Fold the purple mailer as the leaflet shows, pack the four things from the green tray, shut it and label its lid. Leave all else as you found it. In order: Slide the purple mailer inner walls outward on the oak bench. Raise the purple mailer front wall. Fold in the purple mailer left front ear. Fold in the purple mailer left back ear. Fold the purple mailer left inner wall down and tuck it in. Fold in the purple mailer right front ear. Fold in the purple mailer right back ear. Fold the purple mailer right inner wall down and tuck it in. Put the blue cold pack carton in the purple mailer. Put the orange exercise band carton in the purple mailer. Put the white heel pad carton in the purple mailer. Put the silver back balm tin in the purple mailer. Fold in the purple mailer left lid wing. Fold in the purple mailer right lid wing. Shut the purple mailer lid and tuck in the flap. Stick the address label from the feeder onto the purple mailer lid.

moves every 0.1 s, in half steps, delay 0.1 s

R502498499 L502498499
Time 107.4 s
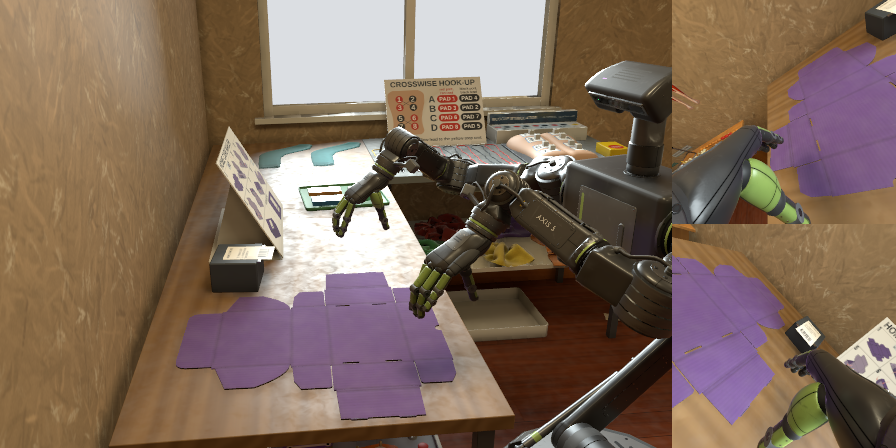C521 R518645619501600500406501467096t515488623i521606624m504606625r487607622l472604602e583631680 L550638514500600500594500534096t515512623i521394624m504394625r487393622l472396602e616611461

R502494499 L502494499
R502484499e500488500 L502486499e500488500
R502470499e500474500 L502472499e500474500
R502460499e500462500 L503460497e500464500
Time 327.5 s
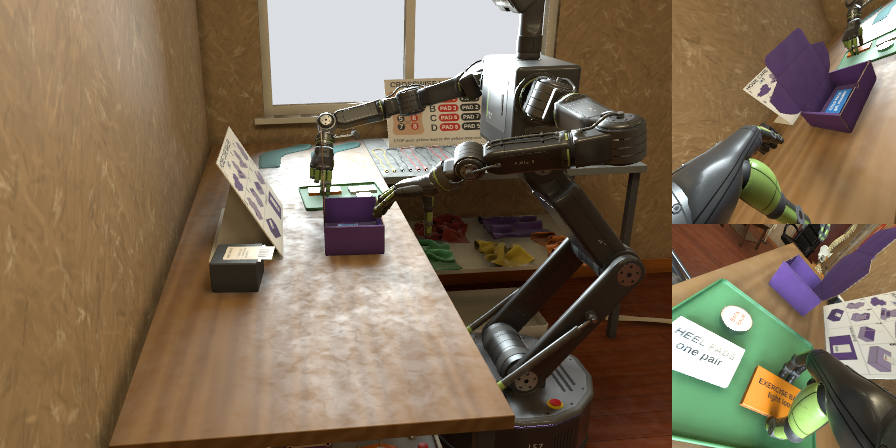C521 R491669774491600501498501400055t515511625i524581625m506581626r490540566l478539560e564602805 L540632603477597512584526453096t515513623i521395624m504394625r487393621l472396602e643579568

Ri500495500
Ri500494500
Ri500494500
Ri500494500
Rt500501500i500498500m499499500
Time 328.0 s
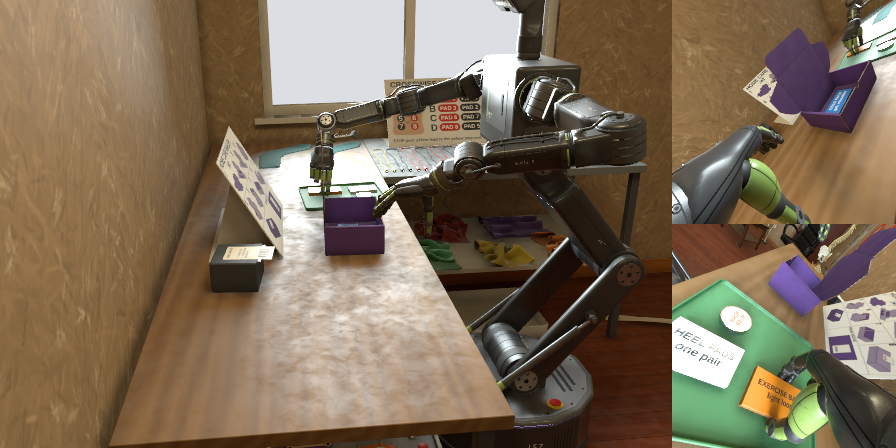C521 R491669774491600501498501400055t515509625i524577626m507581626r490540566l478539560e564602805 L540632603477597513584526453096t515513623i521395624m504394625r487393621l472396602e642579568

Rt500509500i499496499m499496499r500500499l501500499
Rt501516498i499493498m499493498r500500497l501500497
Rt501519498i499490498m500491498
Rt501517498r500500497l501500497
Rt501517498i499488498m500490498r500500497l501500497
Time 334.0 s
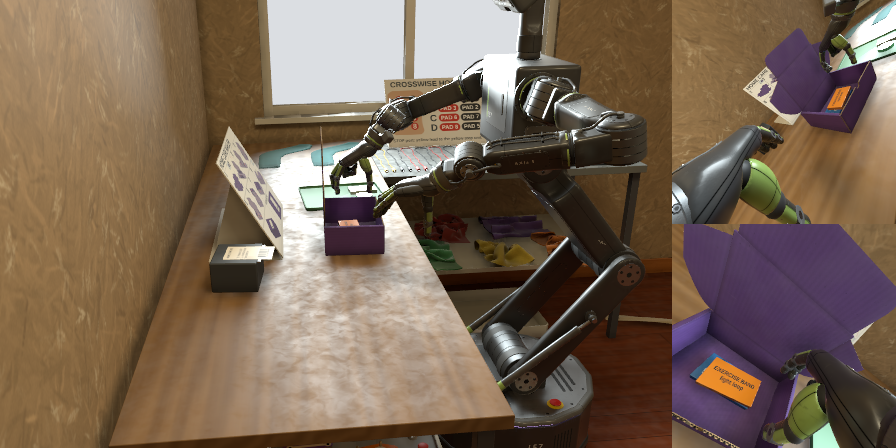C521 R514644698499600500400499496074t515502625i524592626m507591625r490541561l478540556e550607773 L540632602477597513584526453096t515513623i521395624m504394625r487393621l472396602e642579568

R517500616500496500500r500500502e545488612
R513502605500482500500r500500502l501500502
R512508595502468499500r500500502
R512512582502454499500
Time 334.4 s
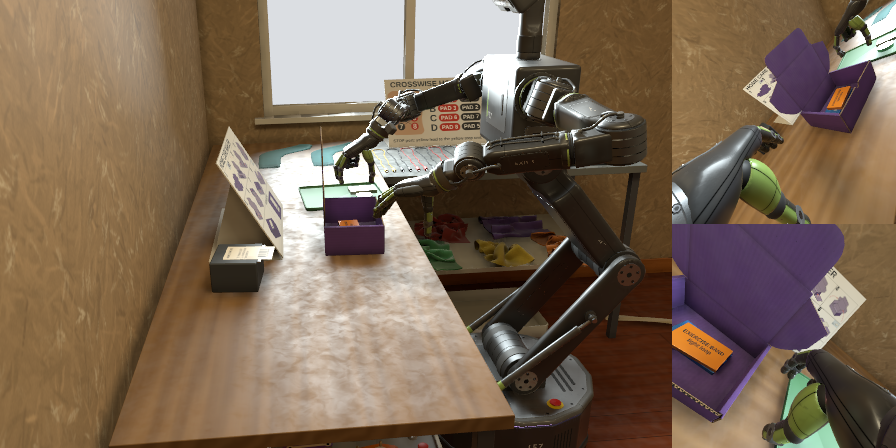C521 R517644722499600499401499487074t515502625i524591625m507591625r490541564l479539558e559605797 L540632603477597513584526453096t515513623i521395624m504394625r487393621l472396602e643579568

R512514574500446500500r500499501l500500501
R511516572500442500500r500499501
R511516572500440500500
R511516572500440500500
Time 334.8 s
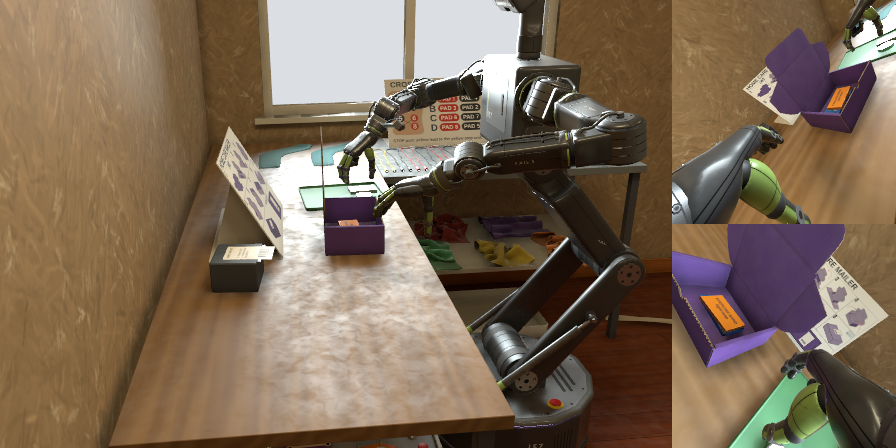C521 R519648738500600500414500449074t515502625i524591625m507591625r490540566l479539559e574598817 L540632603477597513584526453096t515513623i521395624m504394625r487393621l472396602e642579568

R509516573500440500500
R508516571500442500500
R508514569500442500500
R510514568502440499500
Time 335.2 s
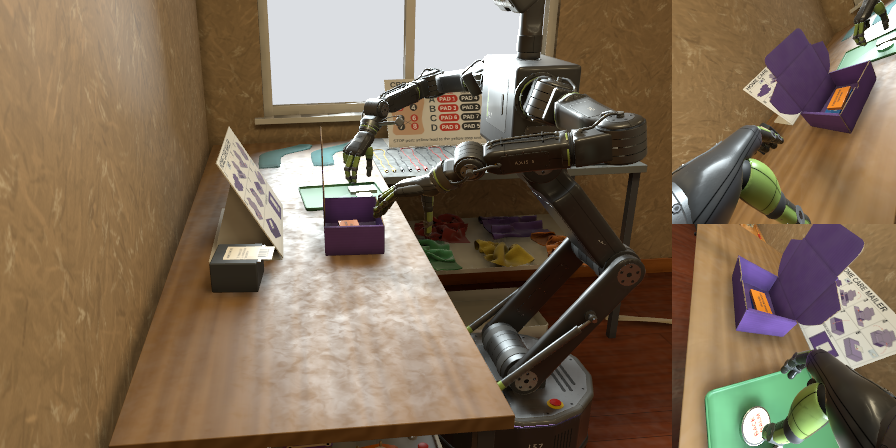C521 R521652753500600500444500417074t515502625i524591625m507591625r490540566l479539559e585591825 L540632603477597513584526453096t515513623i521395624m504394625r487393621l472396602e642579568

R512516568500440500500
R512516568500440500500
R512516570500438500500
R512516568500438500500
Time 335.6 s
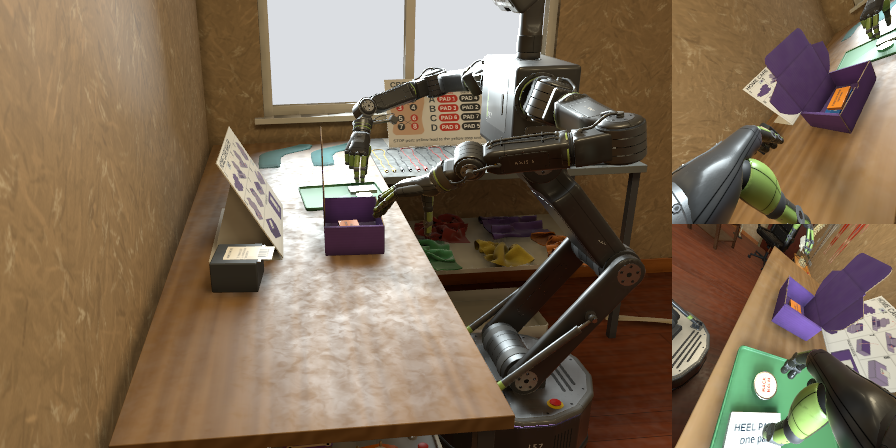C521 R523655767499600500485500401074t515502625i524591625m507591625r490540566l479539559e588590827 L540632603477597512584526453096t515513623i521395624m504394625r487393621l472396602e642579568

R511516566502442499500
R507508542502462499500
R503502516500484500500
hold
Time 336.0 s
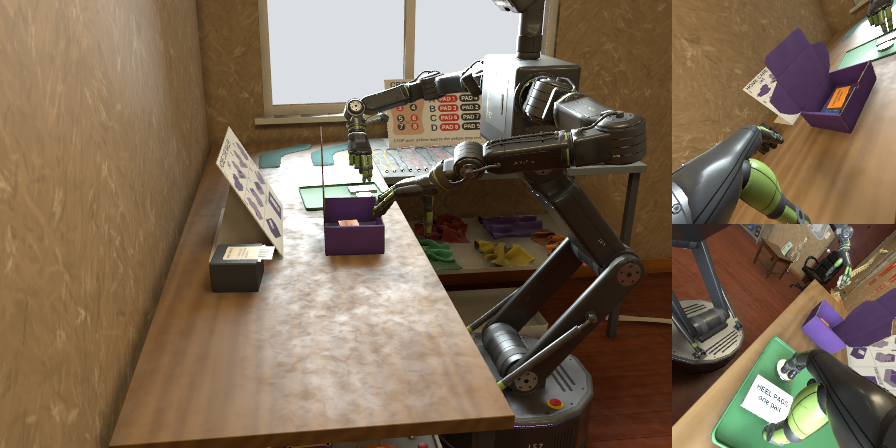C521 R524658779500600499518499402074t515502625i524591625m507591625r490540566l479539559e585593825 L540632603477597512584526453096t515513623i521395624m504394625r487393621l472396602e642579568

hold
R502498499502500499500
hold
R502516499e497498499
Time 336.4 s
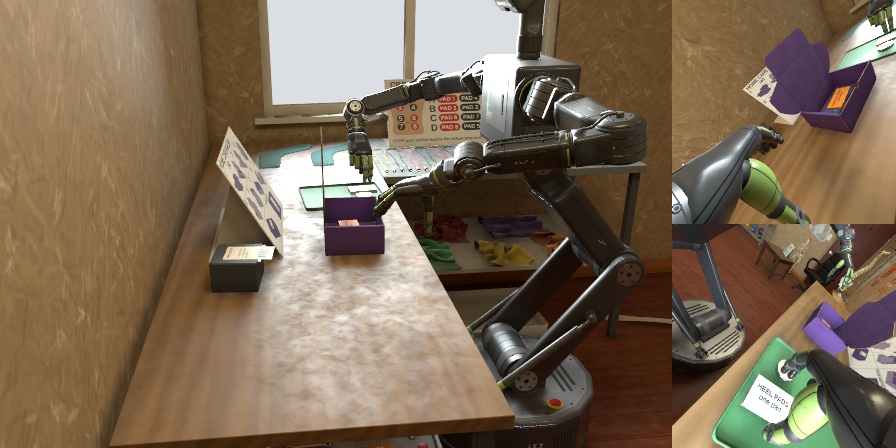C521 R524658779500600499519499402074t515502625i524591625m507591625r490540566l479539559e585593825 L540632603477597512584526453096t515513623i521395624m504394625r487393621l472396602e642579568

R504544501
R504556501
R503546501
R501526502
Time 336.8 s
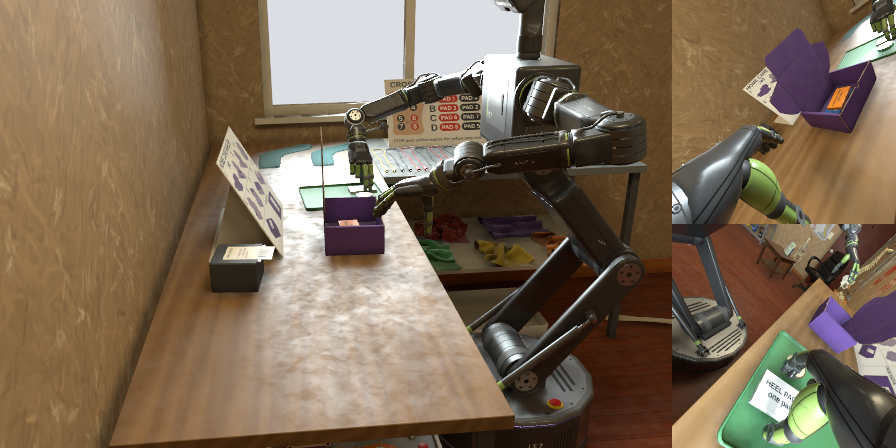C521 R525667779500600499519499402074t515502625i524591625m507591625r490540566l479539559e584595824 L540632603477597512584526453096t515513623i521395624m504394625r487393621l472396602e642579568

R502510499
hold
hold
hold
Rt500503499i500493500m500495500
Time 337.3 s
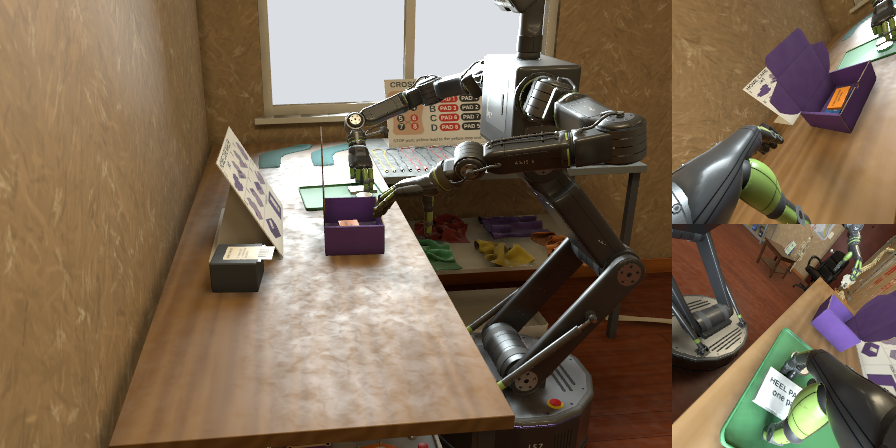C521 R525669778500600499519499402073t515502625i524591625m506590625r490540566l479539559e583596823 L540632603477597512584526453096t515513623i521395624m504394625r487393621l472396602e642579568

hold
Rt500504500i500493501
R501500502t500506500i500494500m500495500
Rt500506500m500495500
